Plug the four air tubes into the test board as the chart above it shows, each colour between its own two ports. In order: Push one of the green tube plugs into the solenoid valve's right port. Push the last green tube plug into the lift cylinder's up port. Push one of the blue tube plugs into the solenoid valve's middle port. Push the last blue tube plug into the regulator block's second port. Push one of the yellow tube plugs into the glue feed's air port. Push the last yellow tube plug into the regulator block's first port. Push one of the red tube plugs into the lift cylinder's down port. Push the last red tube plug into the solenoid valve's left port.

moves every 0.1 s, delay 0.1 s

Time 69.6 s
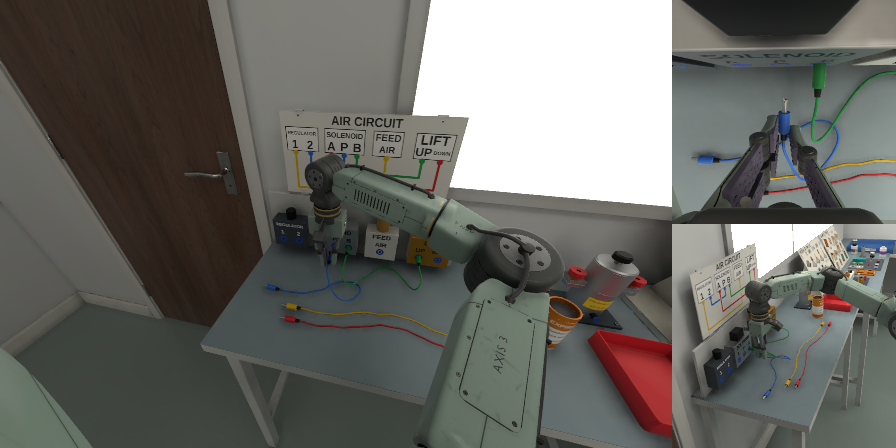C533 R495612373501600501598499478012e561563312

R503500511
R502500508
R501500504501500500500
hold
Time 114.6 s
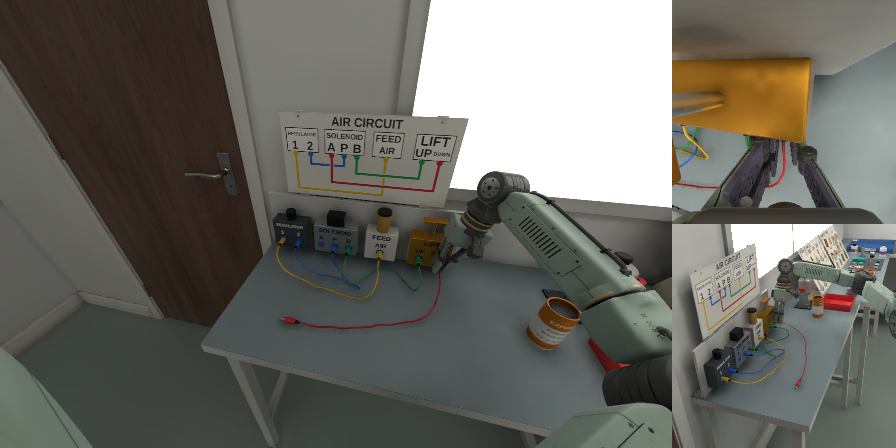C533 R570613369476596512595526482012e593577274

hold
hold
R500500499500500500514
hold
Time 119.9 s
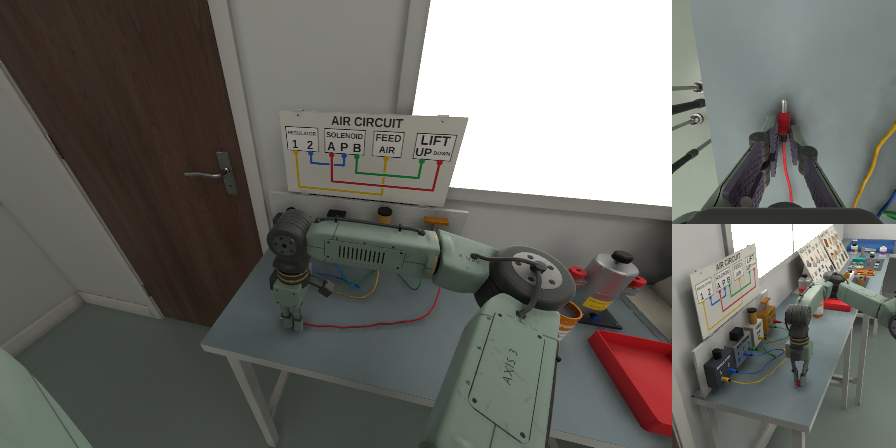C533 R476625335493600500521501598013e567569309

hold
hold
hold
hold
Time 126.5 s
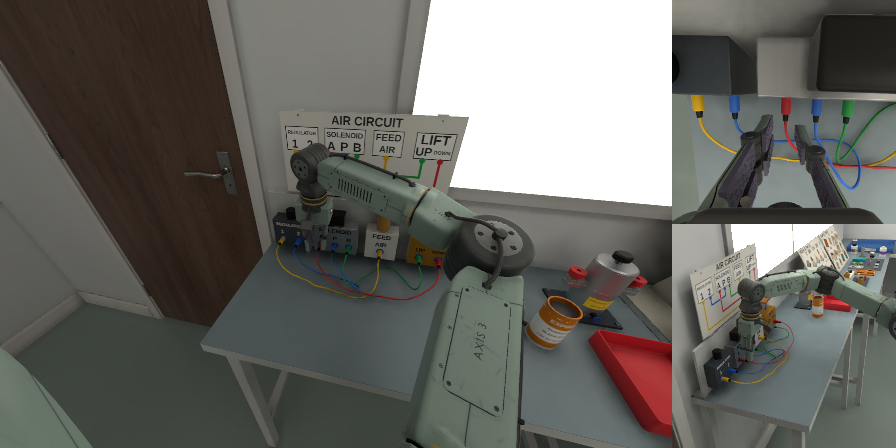C533 R486605381498599516598505481026e554559315

R491474461515501506500e530487472
R490476459514500506500
R491480463512500505500
R492486469510500503500
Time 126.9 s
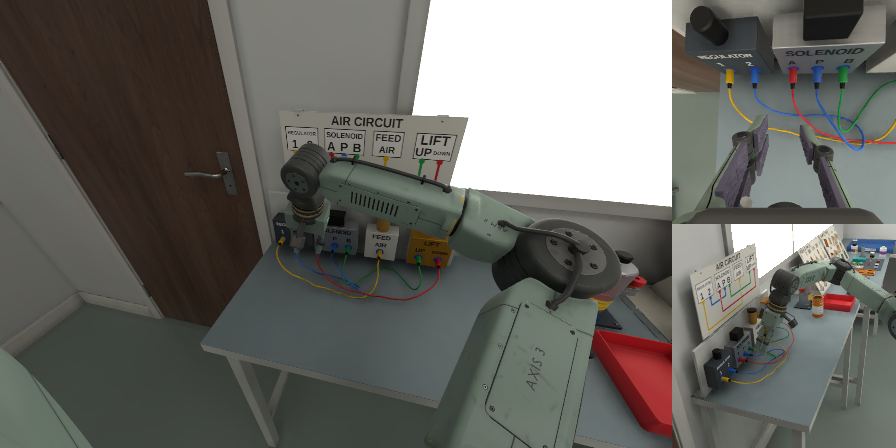C533 R482595365491592537597517483043e566554304

R494491478507500502500
R496494486503500502500
R499497494501500501500
hold
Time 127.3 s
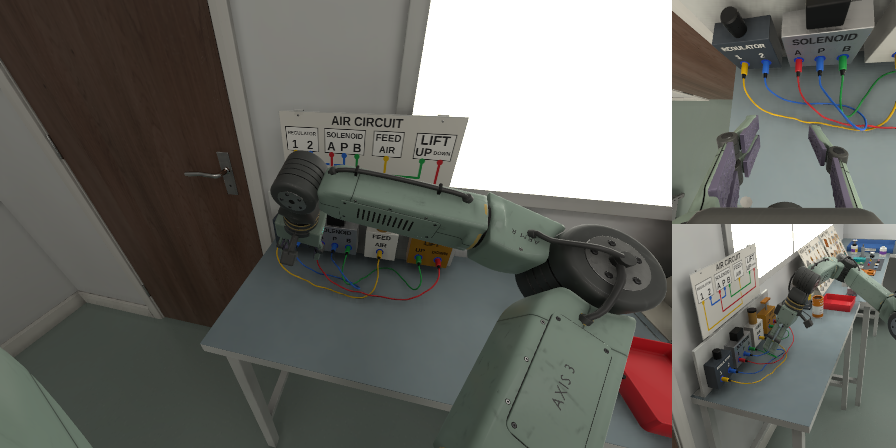C533 R480591356488588546596521484060e571552299

hold
hold
hold
hold
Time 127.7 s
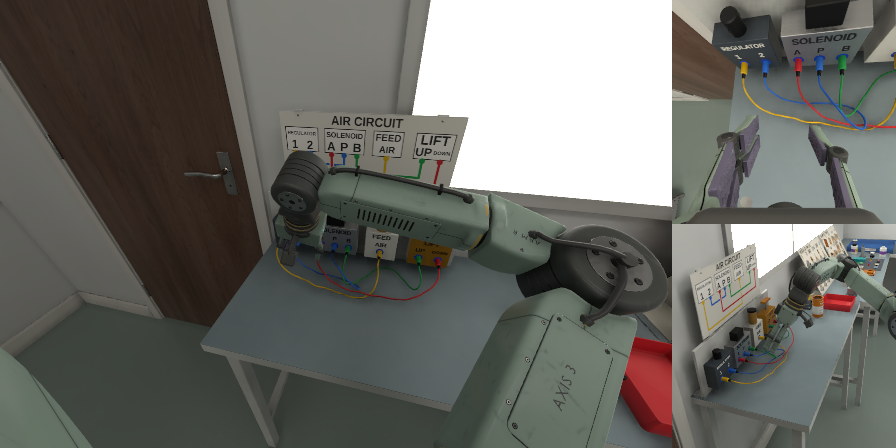C533 R480591356488588545596521484060e571552299

hold
hold
hold
hold
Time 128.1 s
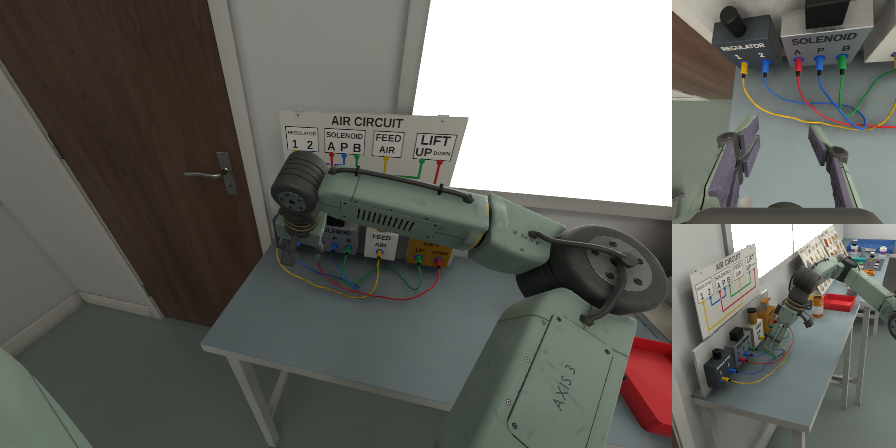C533 R480591356488588545596521484060e571552299

done
